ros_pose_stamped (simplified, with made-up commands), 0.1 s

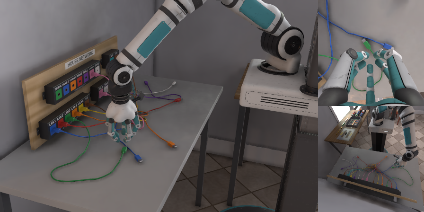R 538 337 87, 4 -15 -99, -23 96 -16, 25, tips 0 -21 146, 21 -6 146, 13 14 147, -15 15 148, -21 -6 147. Base. Camera 76 1346 707, 28 -86 -41, -95 -32 3
pose: {position: {x: 0.5377, y: 0.3367, z: 0.0870}, orientation: {x: -0.118, y: 0.990, z: -0.079, w: 0.010}}
gripper: {position: 0.0248}
thumb: {thumb_x: 0.0000, thumb_y: -0.0211, thumb_z: 0.1462}
index: {index_x: 0.0215, index_y: -0.0061, index_z: 0.1463}
middle: {middle_x: 0.0130, middle_y: 0.0136, middle_z: 0.1473}
ring: {ring_x: -0.0146, ring_y: 0.0154, ring_z: 0.1484}
little: {little_x: -0.0214, little_y: -0.0061, little_z: 0.1465}
base: {forward: 0.0000, left: 0.0000, turn_left: 0.000}

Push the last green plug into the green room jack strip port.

pose: {position: {x: 0.5443, y: 0.3212, z: 0.0678}, orientation: {x: -0.115, y: 0.988, z: -0.102, w: 0.012}}
gripper: {position: 0.0328}
thumb: {thumb_x: 0.0000, thumb_y: -0.0231, thumb_z: 0.1462}
index: {index_x: 0.0245, index_y: -0.0069, index_z: 0.1466}
middle: {middle_x: 0.0166, middle_y: 0.0181, middle_z: 0.1475}
ring: {ring_x: -0.0164, ring_y: 0.0188, ring_z: 0.1463}
little: {little_x: -0.0240, little_y: -0.0066, little_z: 0.1468}
